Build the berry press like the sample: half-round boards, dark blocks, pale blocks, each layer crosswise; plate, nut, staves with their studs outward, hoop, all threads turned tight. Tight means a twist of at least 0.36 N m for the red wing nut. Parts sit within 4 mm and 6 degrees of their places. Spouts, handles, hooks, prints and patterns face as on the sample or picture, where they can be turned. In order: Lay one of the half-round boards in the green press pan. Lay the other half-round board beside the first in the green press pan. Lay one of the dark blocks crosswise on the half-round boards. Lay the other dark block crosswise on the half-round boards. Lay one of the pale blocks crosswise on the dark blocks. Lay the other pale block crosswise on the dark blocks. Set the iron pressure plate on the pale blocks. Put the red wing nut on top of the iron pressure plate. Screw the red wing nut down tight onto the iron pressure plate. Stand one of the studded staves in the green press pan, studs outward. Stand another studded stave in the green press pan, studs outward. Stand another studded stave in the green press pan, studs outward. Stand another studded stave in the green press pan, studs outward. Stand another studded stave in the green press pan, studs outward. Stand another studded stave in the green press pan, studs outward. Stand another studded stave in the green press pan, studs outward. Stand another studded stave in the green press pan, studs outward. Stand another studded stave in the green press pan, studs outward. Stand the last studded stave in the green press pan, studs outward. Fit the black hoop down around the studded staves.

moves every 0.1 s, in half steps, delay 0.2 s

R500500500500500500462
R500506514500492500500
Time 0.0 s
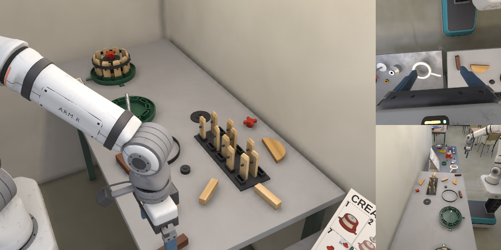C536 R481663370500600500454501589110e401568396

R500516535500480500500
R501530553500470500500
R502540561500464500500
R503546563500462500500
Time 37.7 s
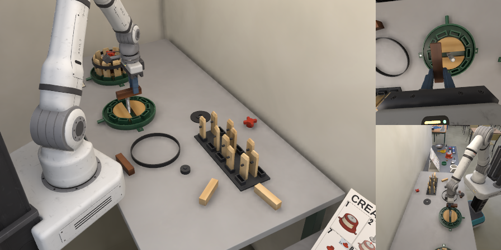C536 R445695564499600500455500589022e430568504

R501552498
hold
hold
R498498499
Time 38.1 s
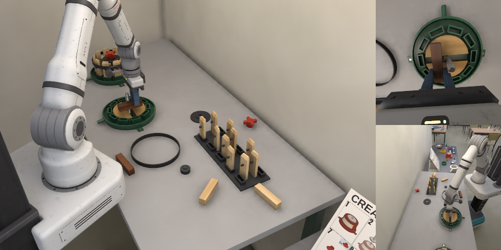C536 R444711567499600500455499589022e432577515

hold
R500510500
R500520500
R500524500
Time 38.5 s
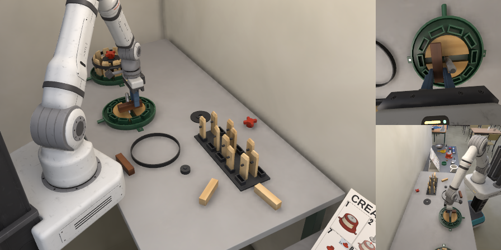C536 R444712567499600500455499589022e432577515

R500516500500500500510
R500508500500500500508
R500504500
hold
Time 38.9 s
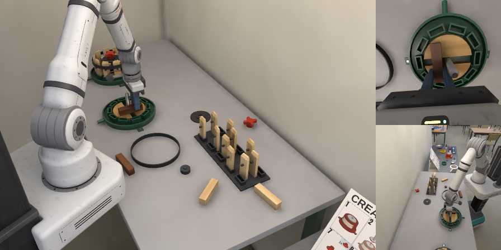C536 R444716567499600500455499589022e432580517

hold
hold
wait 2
R500474500
R500444500
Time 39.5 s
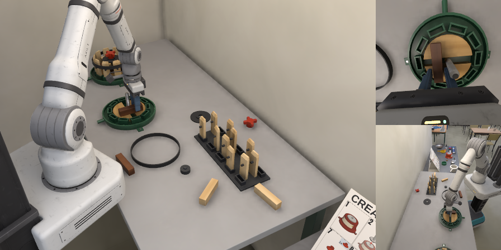C536 R444716567499600500455499589030e432580518

R500416500
R500408496500500500540
R510418473500496500540
R521440445500492500540
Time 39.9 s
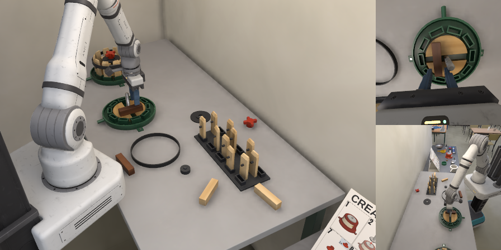C536 R444707567499600500455499589030e431575512

R532462421498488499540
R536476411498486499540
R532484418498488499540
R526488434500490500540
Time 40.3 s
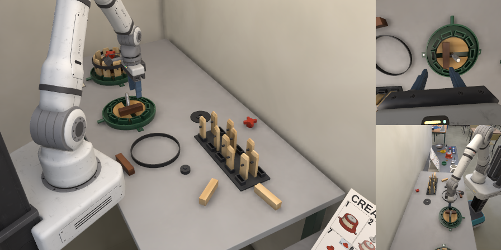C536 R447694559499600501452499588054e431565499

R515494462501494498533
hold
R498500499498500499500
R499500502
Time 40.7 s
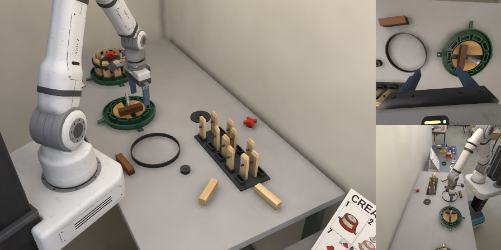C536 R453691544500600501444499583095e432560490

hold
hold
B493500500
B482500500
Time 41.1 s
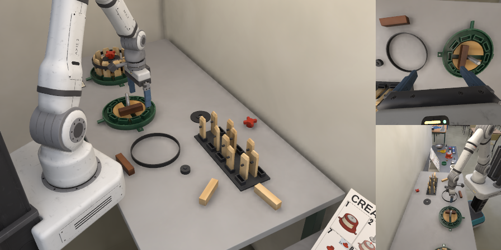C536 R453691544500600500444500583110e432560490

B469500500
B459500499
B452500499
B448500499
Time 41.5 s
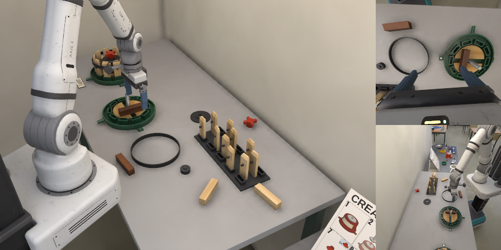C536 R449691539500600500444500583110e428560485

B448500499
B452500499
B459500499
B470500500
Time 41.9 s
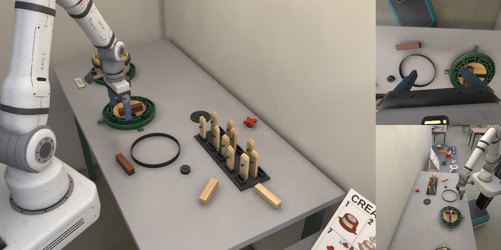C536 R436691523500600500444500583110e415560469

B483500500
hold
hold
hold
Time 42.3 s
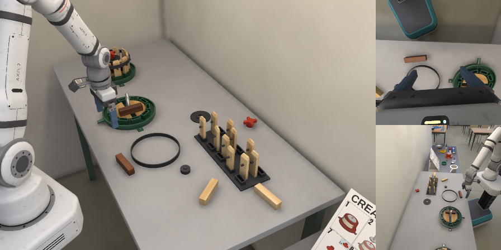C536 R428691513500600500444500583110e407560460

hold
R511518483
R523540465
R532560447500498500500
